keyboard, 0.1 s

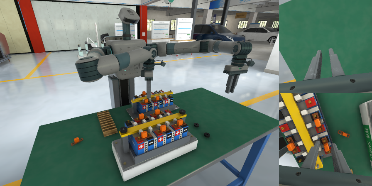R 52 376 784, 1 100 0, -5 0 -100, 34. L 570 361 791, 0 100 0, -97 0 -25, 21. Base. Camera 538, -1 42 91, 100 2 0

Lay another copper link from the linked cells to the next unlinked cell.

R> a20 f1 s12 e7 L> d3 w2
